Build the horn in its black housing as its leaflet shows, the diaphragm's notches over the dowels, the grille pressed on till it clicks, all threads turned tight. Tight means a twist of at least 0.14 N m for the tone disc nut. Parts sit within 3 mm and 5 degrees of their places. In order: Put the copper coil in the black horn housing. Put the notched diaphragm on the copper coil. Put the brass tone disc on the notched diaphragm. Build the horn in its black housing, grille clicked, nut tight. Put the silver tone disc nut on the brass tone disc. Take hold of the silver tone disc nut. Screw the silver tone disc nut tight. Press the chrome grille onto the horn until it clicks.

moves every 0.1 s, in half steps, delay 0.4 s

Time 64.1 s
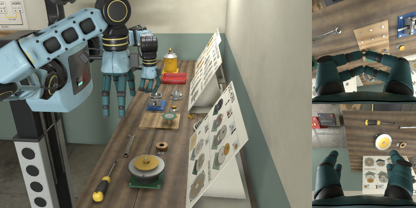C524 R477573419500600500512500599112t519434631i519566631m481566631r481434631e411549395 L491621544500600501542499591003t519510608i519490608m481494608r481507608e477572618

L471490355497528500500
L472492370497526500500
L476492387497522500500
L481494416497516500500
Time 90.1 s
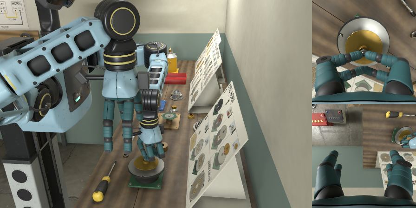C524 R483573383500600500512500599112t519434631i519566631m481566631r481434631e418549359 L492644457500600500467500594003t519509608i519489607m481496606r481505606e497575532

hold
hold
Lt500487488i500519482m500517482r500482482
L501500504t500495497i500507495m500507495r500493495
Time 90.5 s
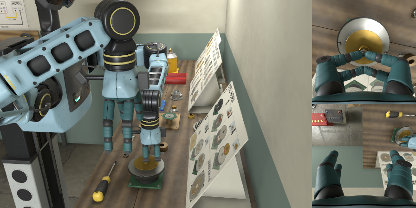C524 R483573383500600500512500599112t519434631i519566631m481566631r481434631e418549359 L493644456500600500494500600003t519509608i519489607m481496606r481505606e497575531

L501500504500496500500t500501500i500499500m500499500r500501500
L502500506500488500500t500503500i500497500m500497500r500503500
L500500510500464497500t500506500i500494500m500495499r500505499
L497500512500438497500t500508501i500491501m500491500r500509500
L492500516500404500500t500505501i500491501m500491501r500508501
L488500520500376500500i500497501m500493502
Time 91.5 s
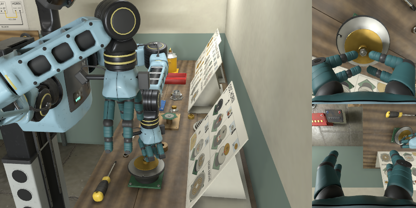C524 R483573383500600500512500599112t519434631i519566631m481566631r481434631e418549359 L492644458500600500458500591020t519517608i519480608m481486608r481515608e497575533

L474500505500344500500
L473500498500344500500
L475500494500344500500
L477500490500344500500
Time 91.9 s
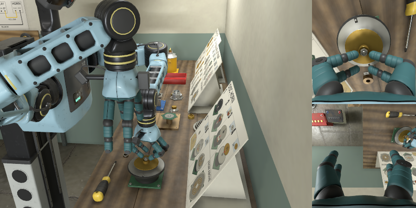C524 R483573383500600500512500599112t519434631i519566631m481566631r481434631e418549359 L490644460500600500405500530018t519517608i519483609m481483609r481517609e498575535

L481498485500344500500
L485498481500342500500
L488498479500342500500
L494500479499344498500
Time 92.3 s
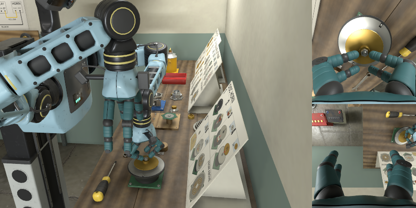C524 R483573383500600500512500599112t519434631i519566631m481566631r481434631e418549359 L486644460500600501415500447018t519517608i519483609m481483609r481517609e498575534

L498500478499344498500
L504500479500344500500
L511500481500344500500
L515498483500344500500
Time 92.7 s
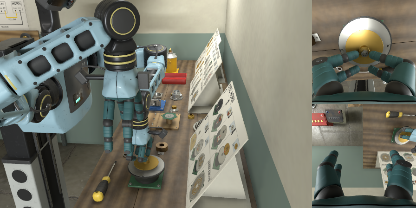C524 R483573383500600500512500599112t519434631i519566631m481566631r481434631e418549359 L484644456499600501486500401018t519517608i519483609m481483609r481517609e497576531

L517498487500344500500
L521498491500342500500
L523500497500342500500
L522500503500348500500
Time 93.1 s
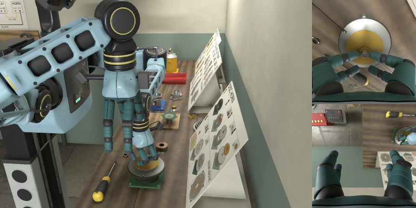C524 R483573383500600500512500599112t519434631i519566631m481566631r481434631e418549359 L485644453499600500566501425018t519517608i519483609m481483609r481517609e497578528

L519500505499370498500
L513498507499400498500
L508498507500436500500
hold
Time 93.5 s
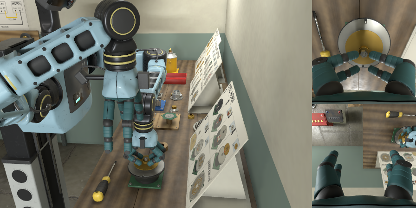C524 R483573383500600500512500599112t519434631i519566631m481566631r481434631e418549359 L488644451499600500600501502018t519517608i519483609m481483609r481517609e496579527

hold
L498500501
hold
hold
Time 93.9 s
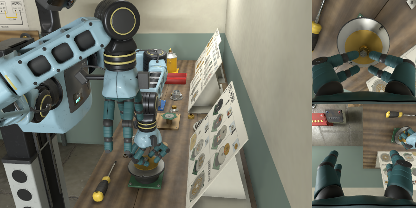C524 R483573383500600500512500599112t519434631i519566631m481566631r481434631e418549359 L491644452500600500585500552018t519517608i519483609m481483609r481517609e497580528

Lt500496500i500505500m500504500r500495500
hold
Lt500496500i500505500m500505500r500495500
Lt500496501i500500499m500505501r500495501
Lt500496501i500499500m500504501r500495501
Lt500501500m500505500r500495500
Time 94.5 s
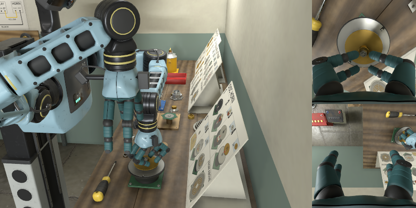C524 R483573383500600500512500599112t519434631i519566631m481566631r481434631e418549359 L491644452499600500583501555016t519516609i519484609m481484609r481516609e496580528

Lm500505500r500495500
Lm500505500r500496500
Lt500491494i500512491m500510491r500490491
Lt500484487i500521480m500518480r500482479
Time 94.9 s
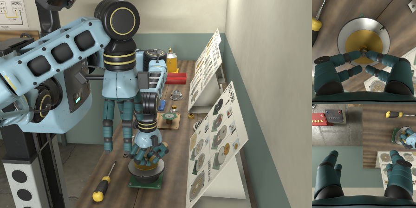C524 R483573383500600500512500599112t519434631i519566631m481566631r481434631e418549359 L491644452500600500584501555009t519511609i519486609m481490609r481510610e496580528

Lt500484486i500522477m500520475r500479474
Lt500486488i500520481m500519479r500481478
L497500502500504500500t500485488r500481479
L496500501499528498500t500485487i500521480m500519479r500480478
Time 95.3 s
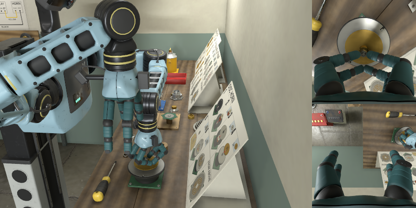C524 R483573383500600500512500599112t519434631i519566631m481566631r481434631e418549359 L491644452499600500584501555007t519511608i519487608m481494609r481506609e496580528

L489500499499556498500i500521479
L483500498499592498500
L479502499500618500500t500484485i500522477m500520477r500479476
L477502503500634500500
L475502507500642500500i500523476m500521476r500479475
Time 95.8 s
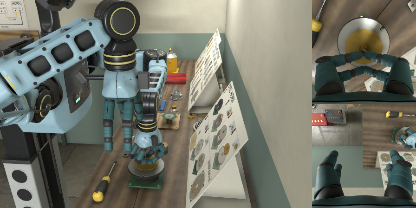C524 R483573383500600500512500599112t519434631i519566631m481566631r481434631e418549359 L491644452499600500586501552003t519509607i519489607m481495606r481504607e496580528

L476502511499644498500
L477502516499646498500
L480502520500646500500t500483484i500523475m500521475r500479474
L483502523500646500500
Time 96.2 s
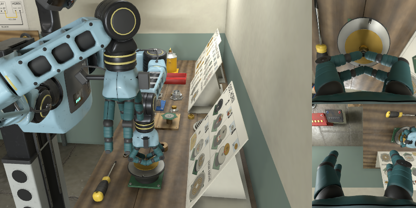C524 R483573383500600500512500599112t519434631i519566631m481566631r481434631e418549359 L488644451499600500600501498003t519509607i519489607m481495606r481504607e496579527

L488502527500646500500
L492502529500646500500
L498502530500646500500
L502502529500646500500
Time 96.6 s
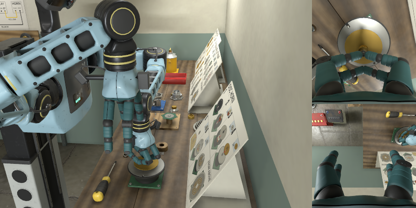C524 R483573383500600500512500599112t519434631i519566631m481566631r481434631e418549359 L485644452500600500568500427003t519509607i519489607m481495606r481504607e497578527

L506502528500646500500
L511502527500646500500
L516502523500644500500
L519502521500644500500
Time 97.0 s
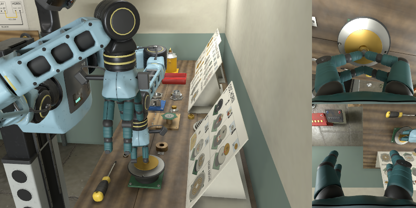C524 R483573383500600500512500599112t519434631i519566631m481566631r481434631e418549359 L484644455500600500495500400003t519509607i519489607m481495606r481504607e497577530

L522502516500646500500
L524502512502646499500
L523502507502646499500
L524502502502646499500
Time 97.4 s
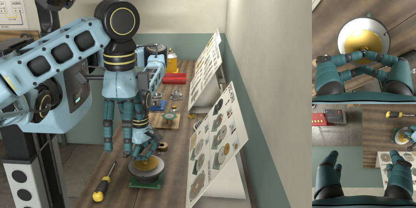C524 R483573383500600500512500599112t519434631i519566631m481566631r481434631e418549359 L485644459500600500424500435003t519509607i519489607m481495606r481504607e498576533

L523502497500646500500
L519502492500646500500
L517502489500646500500
L515500486502642499500
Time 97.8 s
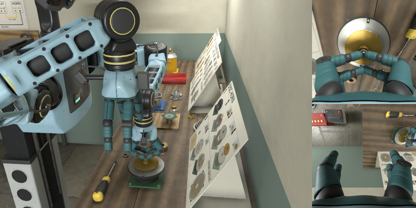C524 R483573383500600500512500599112t519434631i519566631m481566631r481434631e418549360 L488644460500600500400500509003t519509607i519489607m481495606r481504607e498575535

L510500487502622499500
L505500491502594499500
L502502493500558500500
hold
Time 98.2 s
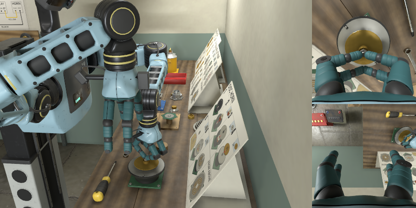C524 R483573383500600500512500599112t519434631i519566631m481566631r481434631e418549360 L492644458500600500437500578003t519509607i519489607m481495606r481504607e498575534

hold
L500500503499504498500
hold
hold
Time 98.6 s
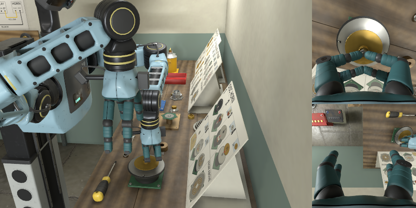C524 R483573383500600500512500599112t519434631i519566631m481566631r481434631e418549359 L493644456500600500489500599003t519509608i519489608m481495606r481504607e497575531

L500502503500500500500
hold
hold
L500500503t500486487i500519482m500517482r500482481
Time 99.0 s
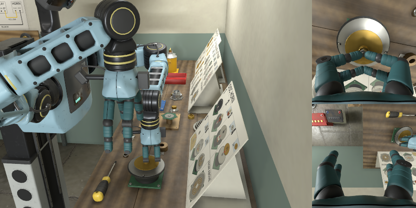C524 R483573383500600500512500599112t519434631i519566631m481566631r481434631e418549359 L493644456500600500495500600003t519509608i519489608m481495606r481504607e497575531

L500498503t500495496i500507495m500507495r500493495
L500498503500496500500t500501500i500499500m500499500r500501500
L499498506500488500500t500503500i500497500m500497500r500503500
L499498508500466500500t500506500i500494500m500495499r500505499
L495500514500440500500t500507501i500492501m500491500r500509500
L492500516500404500500i500496501m500492501r500509501
L488500520500376500500t500503501i500499501m500494502e501494512
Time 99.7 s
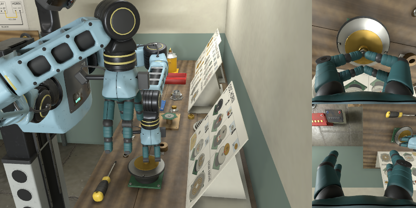C524 R483573383500600500512500599112t519434631i519566631m481566631r481434631e418549359 L493644456500600500494500600004t519509607i519489608m481494608r481506608e497575531

L485500519500356500500
L481500518500348500500m500498501
L478500514500344500500
L475500510500344500500
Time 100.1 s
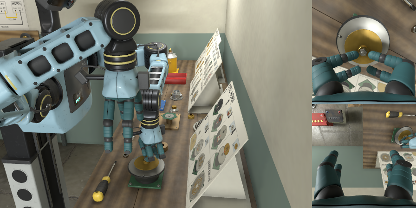C524 R483573383500600500512500599112t519434631i519566631m481566631r481434631e418549359 L493644458500600500459500591017t519516608i519482608m481485608r481514608e498575533

L474498505500344500500
L472498499500344500500
L475498494500344500500
L477500490500344500500
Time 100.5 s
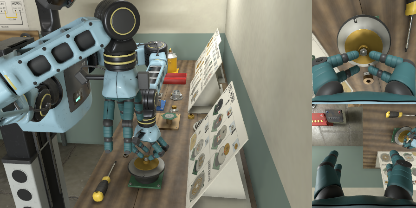C524 R483573383500600500512500599112t519434631i519566631m481566631r481434631e418549359 L490644460500600500405500531018t519517609i519483609m481483609r481516609e498574535

L481500485500344500500
L485500481500342500500
L488498479500342500500
L494498479500342500500
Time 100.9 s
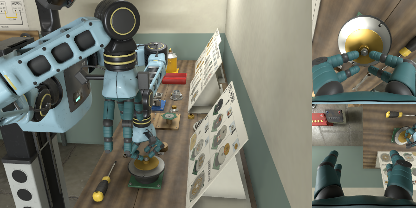C524 R483573383500600500512500599112t519434631i519566631m481566631r481434631e418549359 L486644460500600500415500448018t519517609i519483609m481483609r481517609e498575534

L500498477500344500500
L506500478499344498500
L510500480499344498500
L513500485500344500500
